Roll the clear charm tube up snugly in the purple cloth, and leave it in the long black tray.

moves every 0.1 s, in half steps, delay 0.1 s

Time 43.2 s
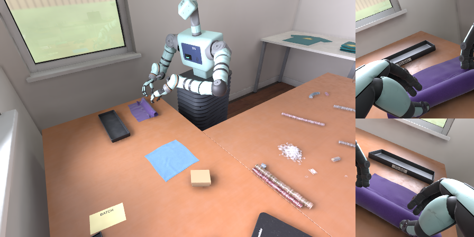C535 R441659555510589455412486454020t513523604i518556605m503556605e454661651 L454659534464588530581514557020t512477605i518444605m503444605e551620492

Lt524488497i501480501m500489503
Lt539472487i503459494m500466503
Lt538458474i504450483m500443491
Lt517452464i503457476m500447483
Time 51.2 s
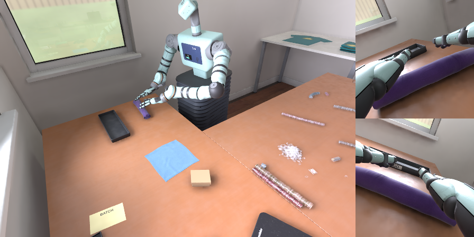C535 R439671550497585448409476467024t547587562i523620582m503628586e456662652 L446671533459585533586524546024t546413562i522380581m503373588e547624494

Lm501501500
R500494502 L502494500
R502478500 L504480496
R500462498502500500500 L507464488m500496495e501464484
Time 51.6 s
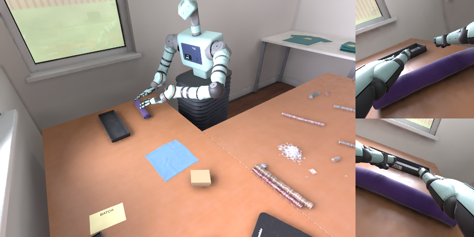C535 R438671550497585448409476467024t547587562i523620582m504629586e456662652 L446671533459585533586523546022t546413562i522380581m504376591e547624494

R495458490508500500500 L516456465502500496500e511442475
R491464482516500501500 L525456441502500492500e524428471
R485472473526500505500 L532458426501498490500e531422472
R482478467532500506500 L536460422501498490500e533420476
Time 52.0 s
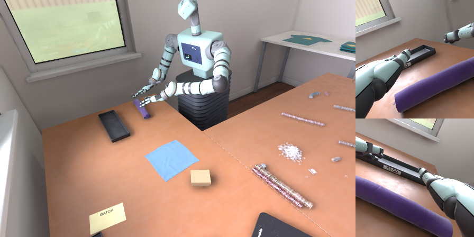C535 R436663547496590456409479465024t547587562i523620582m504629586e456661645 L450662523463587533587520546023t546413562i522380581m504374590e551612489

R480478465534500506500e483472413 L536460420501498490500
R480480465536500506500e472460417 L534462422501498490500
R480480465534500506500e470454423 L532464428501500490500
R482482469528500505500e475456435 L529468438501500490500
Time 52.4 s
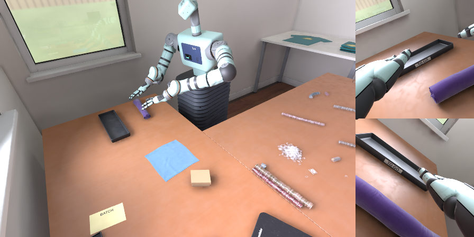C535 R432660540493598481410486460024t547587562i523620582m504629586e452656627 L457655505468589534587513547023t546413562i522380581m504374590e558595485

R489486479520500503500e480464455 L520476455
R493490488514500503500e485476473 L513482473500498496500
L507490490
hold
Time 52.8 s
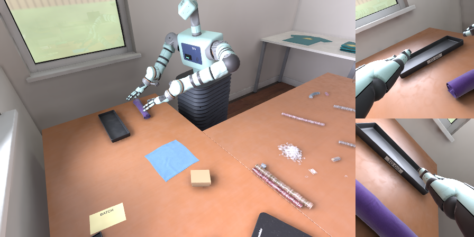C535 R429658535490599496410489458024t547587562i523620582m504629586e448648616 L461651496472590534587509548023t546413562i522380581m504374589e561583485

hold
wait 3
R498496502
R498498504 L498498506
hold
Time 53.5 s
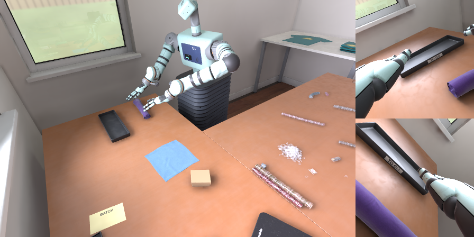C535 R429658535490599496410489458024t547587562i523620582m504629586e448648616 L461651496472590534587509548023t546413562i522380581m504374589e561583485

hold
R500496502
hold
Rt502498501i499499501
Rt516484510i498492508m500495505
Rt518460525i497481516m500482513 Lm500501500
